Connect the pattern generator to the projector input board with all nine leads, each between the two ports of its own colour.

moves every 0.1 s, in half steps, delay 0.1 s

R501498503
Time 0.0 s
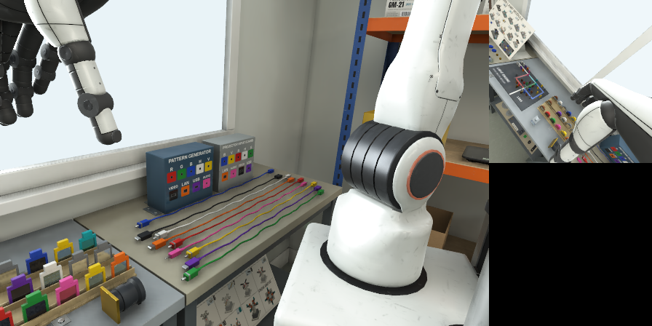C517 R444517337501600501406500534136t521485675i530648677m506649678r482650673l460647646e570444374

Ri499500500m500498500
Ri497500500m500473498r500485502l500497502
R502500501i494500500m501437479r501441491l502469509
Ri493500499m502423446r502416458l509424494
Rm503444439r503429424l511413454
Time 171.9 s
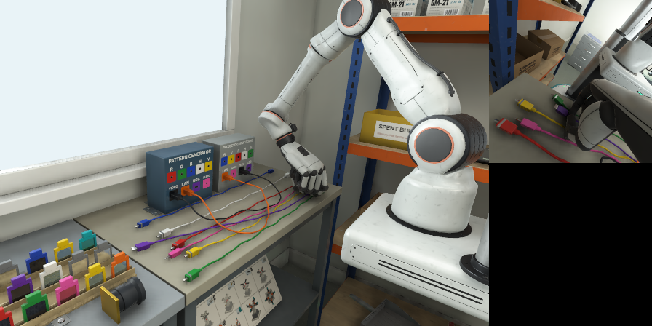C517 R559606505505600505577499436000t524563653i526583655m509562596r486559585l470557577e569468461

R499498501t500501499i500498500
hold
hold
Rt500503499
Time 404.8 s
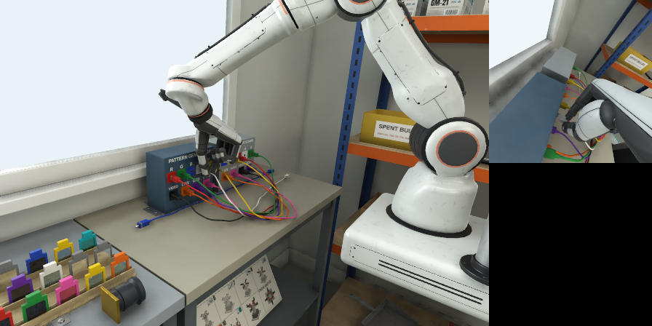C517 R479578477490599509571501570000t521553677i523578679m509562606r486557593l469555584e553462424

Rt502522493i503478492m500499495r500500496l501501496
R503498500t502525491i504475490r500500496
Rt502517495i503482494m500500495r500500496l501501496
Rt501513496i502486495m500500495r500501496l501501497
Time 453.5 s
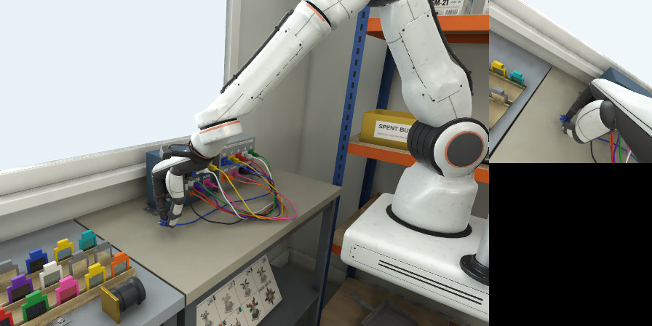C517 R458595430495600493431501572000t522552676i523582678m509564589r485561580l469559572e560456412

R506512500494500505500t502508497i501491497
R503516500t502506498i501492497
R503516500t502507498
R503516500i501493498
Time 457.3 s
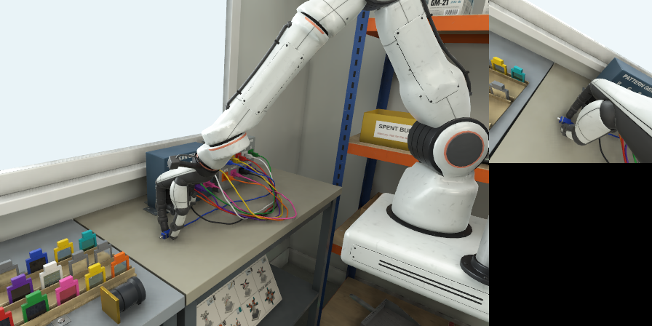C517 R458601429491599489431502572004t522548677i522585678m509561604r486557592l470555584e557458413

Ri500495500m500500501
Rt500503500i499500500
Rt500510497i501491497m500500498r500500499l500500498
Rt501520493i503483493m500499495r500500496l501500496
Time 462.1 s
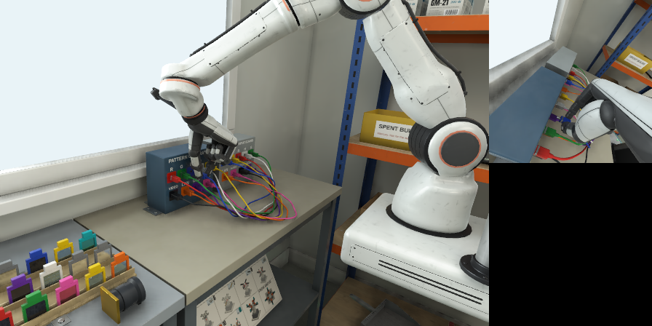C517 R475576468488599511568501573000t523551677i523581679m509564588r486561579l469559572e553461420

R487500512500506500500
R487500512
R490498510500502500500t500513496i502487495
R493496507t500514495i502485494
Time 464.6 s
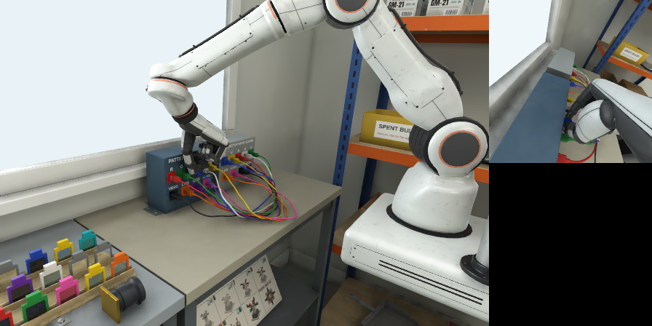C517 R469576473486598515576501565000t519552676i523581678m509565589r486561579l469559572e547466422

hold
hold
R496498504501500504500
R494498505503502506500t508524492
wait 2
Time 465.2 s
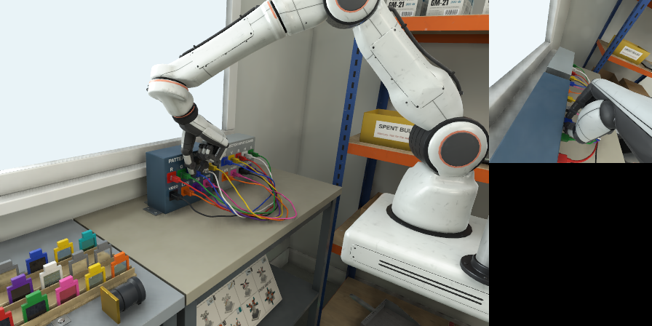C517 R469576473484597516577502564000t519553676i523581678m509565589r486561579l469559572e547466422

R497496506501494501500
R498498504501490501500t509523492
R500498500501492501500
R501498499501494501500
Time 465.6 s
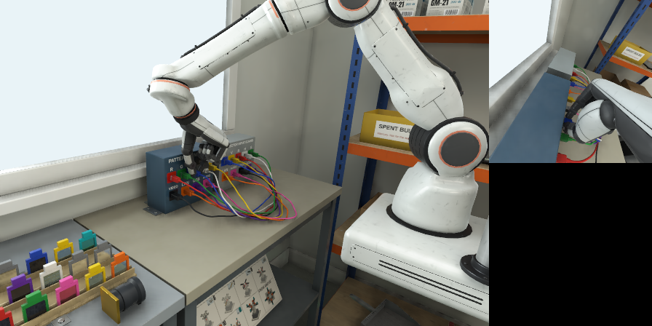C517 R469576473483597516575502567000t519553676i523581678m509565589r486561579l469559572e548465422

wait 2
Rt506518494i503482493
Rt502506498i501494498
Rt500499500i500501500
R503498503500498500500t500499500i500501500
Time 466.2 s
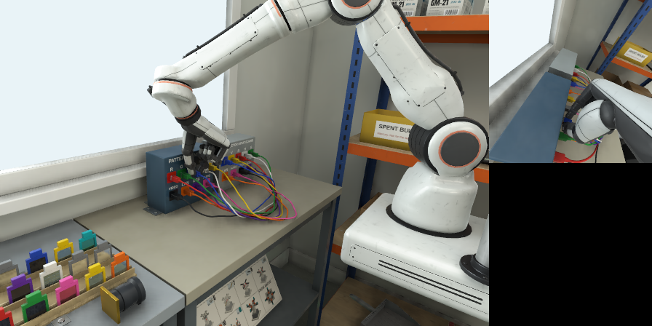C517 R469576472483597516573502568000t521551676i523582678m509565589r486561579l469559572e549464421

R506498500499498499500t501498500i500501500
R509500495496498496500t501498500i500502500
R515502489493498493500t500497500i499503500
R517504486492498491500
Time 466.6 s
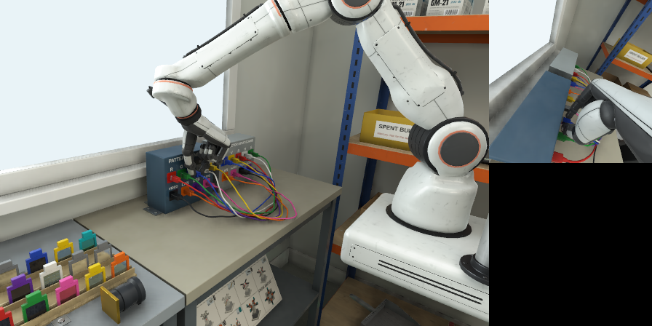C517 R470577472485598514572501569003t522550676i523584678m509565589r486561579l469559572e549464421

R516502491493498493500t499496500
R510502493496498496500
Ri500499500m500499502r500499501l500499501
R504498499i500500499m500497505r500498506l501498505
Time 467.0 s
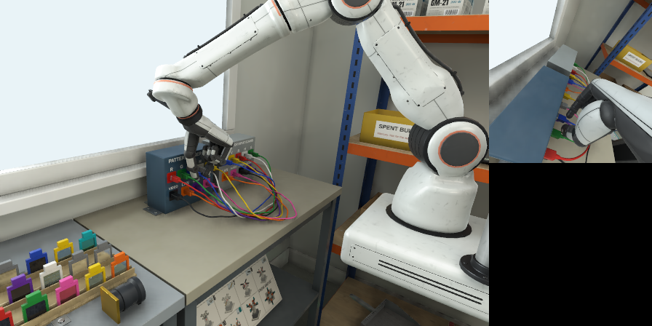C517 R473578469489599509571501570008t521546676i522586678m509564589r486561579l469559572e549464421

Rt500501500i500501500m500496508r501498505l500498504
Ri500501500m500499509r500498509l501498508
Rm500500506r500499506l501499505
Rm500500504r499500505l501500504
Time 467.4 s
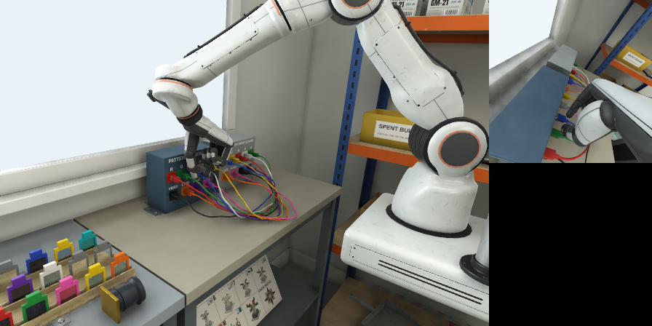C517 R473578469490599509571501570006t521547676i522587678m509561598r486558587l469556579e549464421

Rm500500503r500500503l501500502
R504498502m499500503r500500503l500500502
Rm499500503l500500502
Rm500500503r500499502l500500502
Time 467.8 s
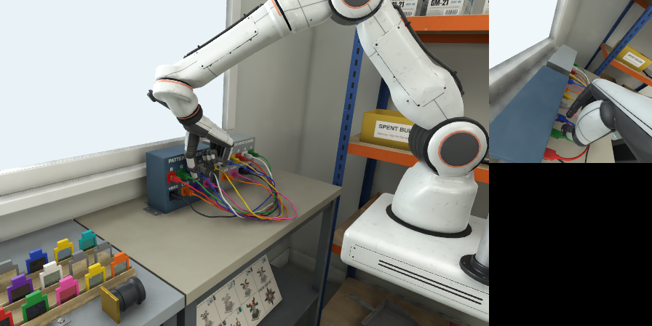C517 R473578470490599509571501570006t521547676i522587678m509561602r486558592l469556583e549464421

Rm500501503
Rr500499501l501499501
Rt500504500i500495500
hold
Ri500495500
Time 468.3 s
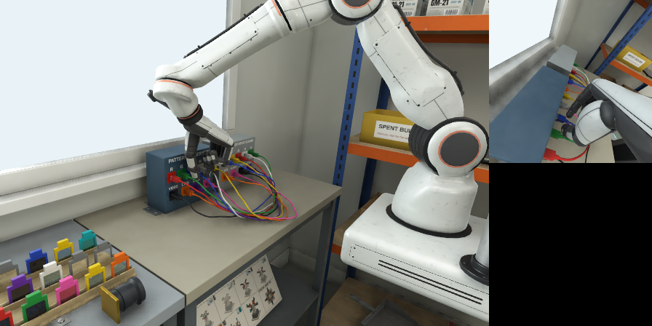C517 R473578470490599509571501570003t521549676i522584678m509562606r486557594l470555584e550464421

Rt500503500i500495500
Rt500503500i500495500
Rt500503500i500495500
Rt500501500i501494500
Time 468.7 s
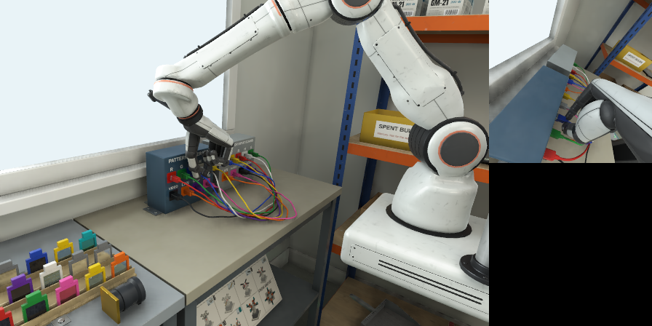C517 R473578470490599509571501570000t521552676i523579679m509562606r486557594l470555584e550464421

Rt501505498i501493497m500500499r500500499l500500499
Rt501512496i502487495m500499495r500500496l501500496
Rt501514496i502487495
Rt502512497m500500495r500500496l501501496
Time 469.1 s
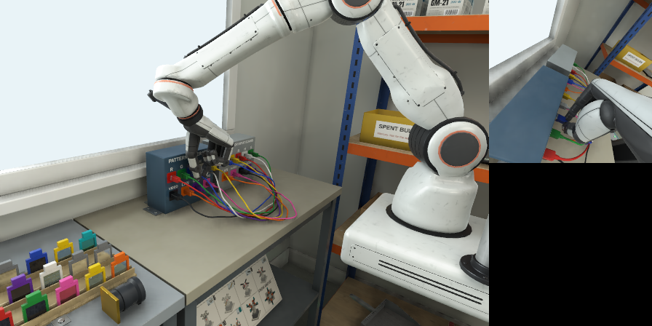C517 R473578469490599509571501570000t521553676i523576678m509562604r486557592l470555583e550464421

Rm500500495r500500496l501501496
Rr500500496
Rm500500496r500501496l500501497
Rm500500496r500501496l500501497
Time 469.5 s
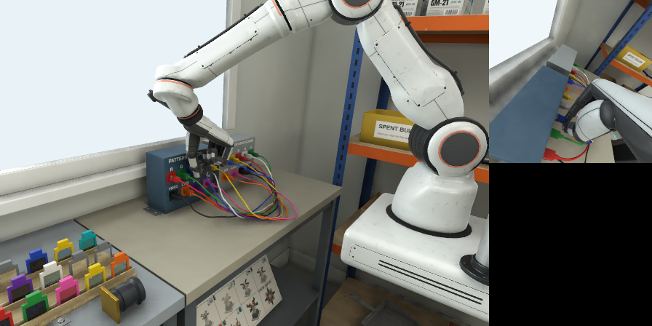C517 R473578469490599509571501570000t521554676i523576678m509561597r486557587l471556578e550464421

R501498501500502500500
R500496503500504500500m500500496r499501496l500501497
R497494506500506500500t502514496i503485495m500501496
R496494507500506500500t502517495i503483494r499502498l500501498
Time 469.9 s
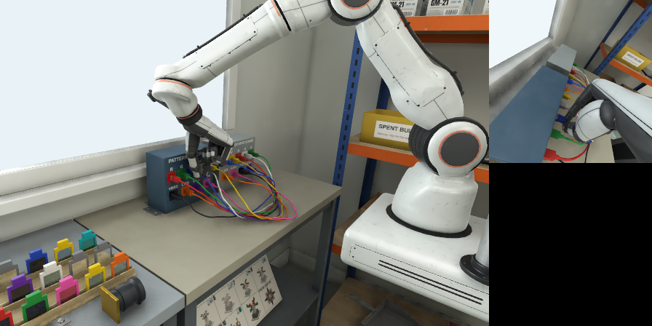C517 R473578469490599509572501569000t520554676i523576678m509561593r486558583l470558575e549465422

R494496508500506500500t503519494i503480492m500502498r500502499l500501499
R491496508500506500500t504521493i504477491r500502499
R490496510501506501500t505523491i505474489m500501499r500502499
R490496512501506501500t505524491i505473489
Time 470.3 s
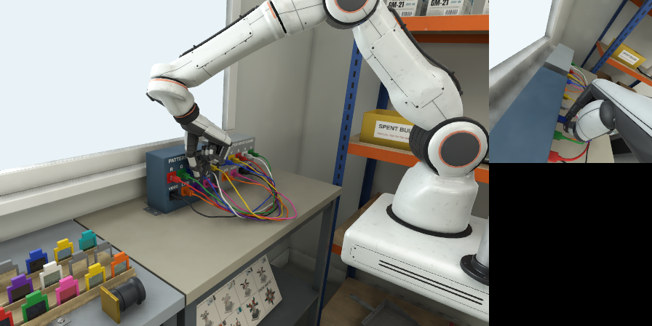C517 R473577470492599509576500565000t518556676i523577679m509564590r486559580l469559573e547466422

R490496512500506503500
R491498511500506503500
R491498511
R493498510501500501500
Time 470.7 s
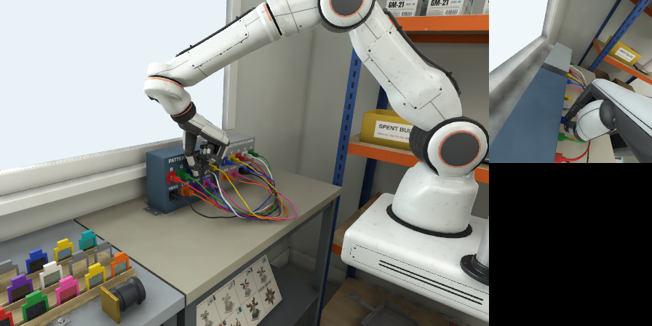C517 R471577471492599510579501561000t517557675i523577679m509564589r486561580l469559573e545468423

R493498510
hold
hold
R497498506t507520493i505475490m500500501
R501498504t506509497i502488495m500500503r499500504l501498505
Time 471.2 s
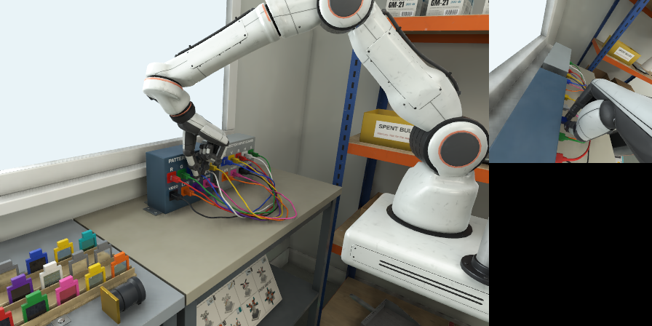C517 R471577471492599510579501561000t517557675i523578679m509564589r486561580l469559573e545468423

R501498504t504496500i499502498m500500508r500497512l501497510
R498496504t502491501i497507499m500497512r500498508l501498507
R504486499t504490501i498508499m500499508l500499503
R512470495t504492501i498507500r500500503l500500502
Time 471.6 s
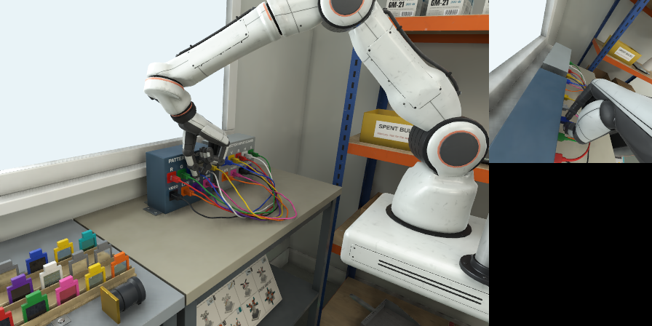C517 R472577471491599510579501561000t520551676i523582678m509562600r486558589l470556581e546468423

R526452490t502497500i499503500m500500503
R539442491t500501500i500500501m500500503l501500502
R559456511500496500500r500499502l501500502
R579480535500494500500i500499500m500500502r500499502
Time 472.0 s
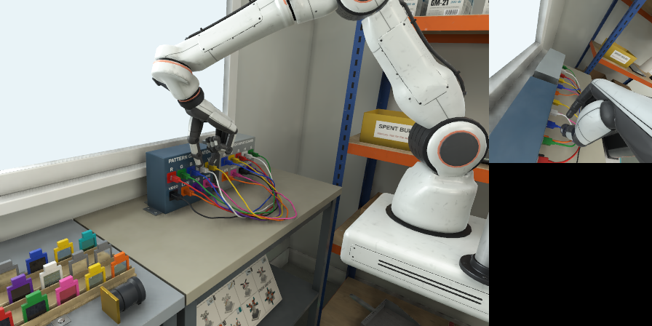C517 R477566469490599510579501562006t522547676i522586678m509562604r486558592l469556583e553462421

R592494548500494500500l500499501
R594498551500494497500
R596500553500492497500
R594500554501492499500
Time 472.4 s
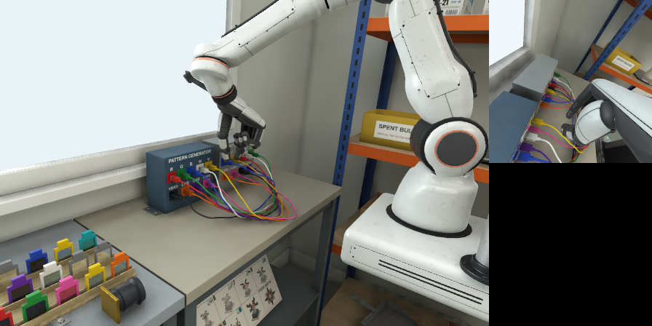C517 R497565479490599509575502566004t522548676i522585678m509562605r486557594l469555584e568453422

R594500554501494499500
R593500553501494499500
R594500554501492499500
R594500554501492499500
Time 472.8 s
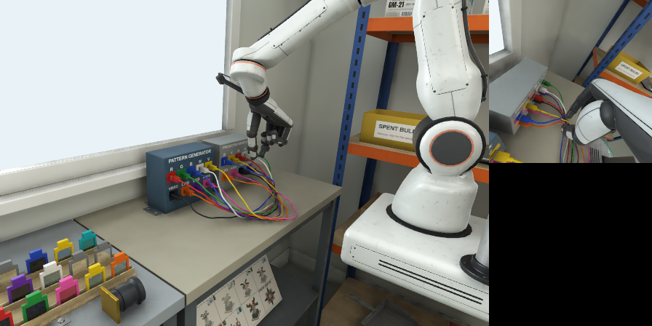C517 R517566491489599508571502571004t522548676i522585678m509562605r486557594l469555584e582447422

R593500553503494497500
R594500554503494497500
R592500554501494499500
R590500553501494499500
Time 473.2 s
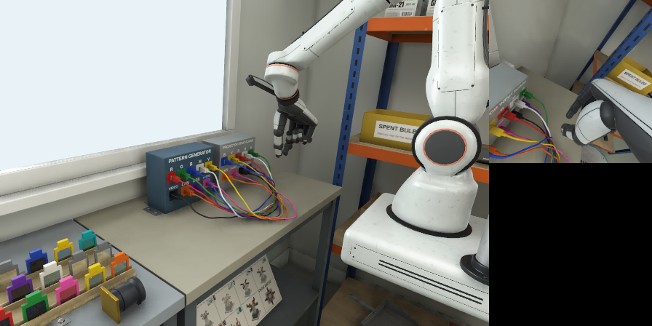C517 R538566503488599507566502575004t522548676i522585678m509562605r486557594l469555584e595444420

R581500545503494497500
R568498538503496497500
R549498529503498497500
R531498518503498497500
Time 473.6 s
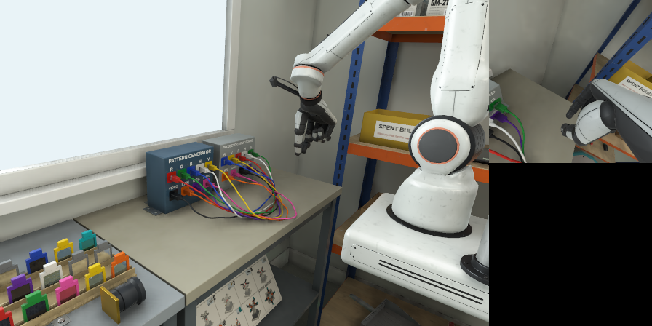C517 R554566512488599506563503578004t522548676i522585678m509562605r486557594l469555584e602443416

R514500509
hold
hold
R500498500
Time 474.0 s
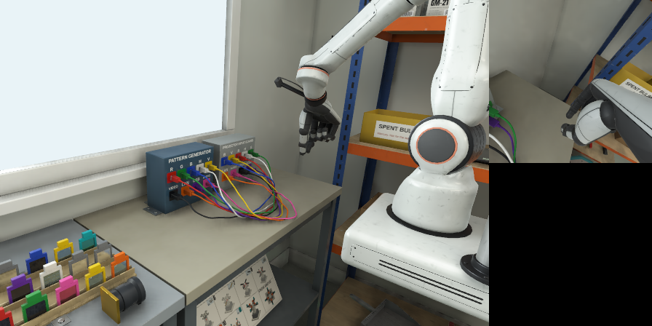C517 R556567514489599507562501578004t522548676i522585678m509562605r486557594l469555584e603443416

hold
hold
hold
hold
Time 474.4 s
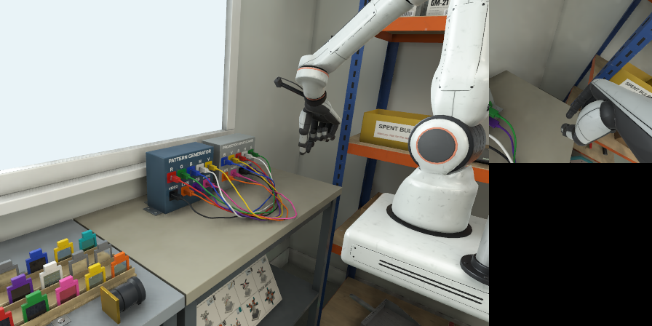C517 R556566514489599507562501578004t522548676i522585678m509562605r486557594l469555584e603443416

hold
hold
hold
hold
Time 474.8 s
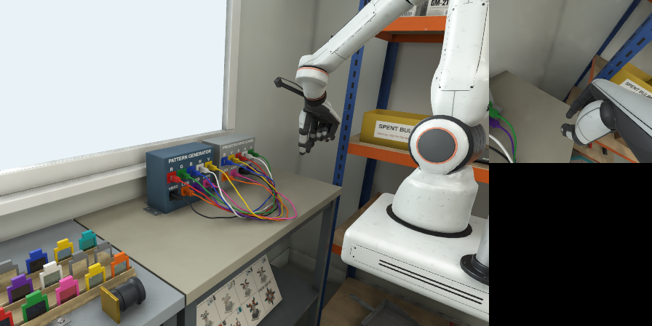C517 R556566514489599507562501578004t522548676i522585678m509562605r486557594l469555584e603443416

done
